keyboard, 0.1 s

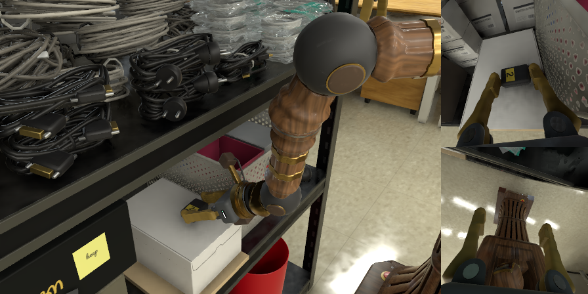R 313 209 819, 0 100 0, 63 0 78, 100. L -52 521 637, -73 50 46, 54 0 84, 55. Camera 662, -1 51 86, 100 1 0

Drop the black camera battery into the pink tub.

L> r5 x9
